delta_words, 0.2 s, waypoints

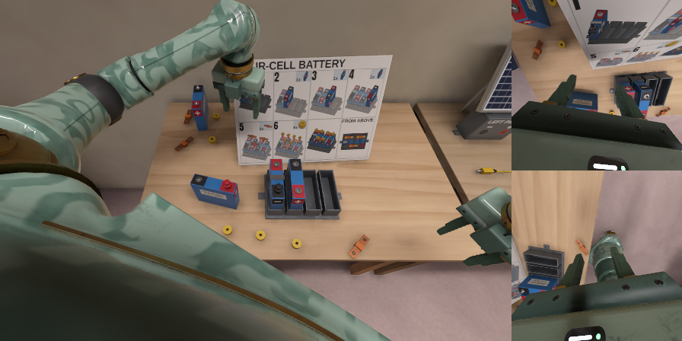R 375 423 102, 1 100 1, 41 0 -91, 50. L -39 419 449, 0 100 5, 95 2 -32, 72. Base. Camera 646, 0 85 53, 100 0 0

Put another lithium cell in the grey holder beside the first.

R right 0 L left 51 up 4 away 37 tipaway 2 ccw 5 B500500500
